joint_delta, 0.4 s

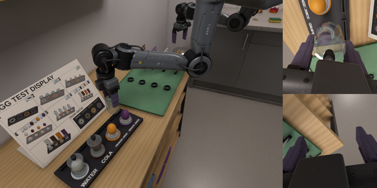R joints 17 -3 -11 80 -1 -97 12, 523 -148 152, 0 0 -100, 0 -100 0, 94. L joints -4 -1 61 109 13 -107 20, 192 583 185, 0 0 -100, 100 4 0, 57. Torso joints 667. Base. Camera -367 797 680, 65 -43 -63, -58 -81 -4

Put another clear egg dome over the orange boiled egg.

L521525585427495538426494 B500500500
